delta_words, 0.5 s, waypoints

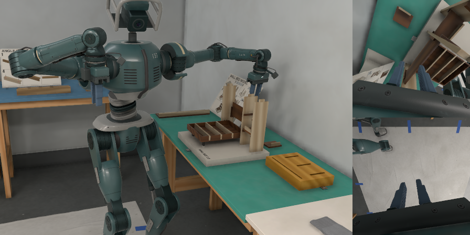R -252 355 1192, 0 100 0, 55 0 -84, 24. L 413 487 1825, -8 99 10, -79 -1 -61, 34. Base. Camera 744, 1 32 95, 100 -3 0

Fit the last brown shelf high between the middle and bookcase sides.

R tipaway 0 L right 78 down 51 tipnear 2 ccw 37 tipright 3 B500500500
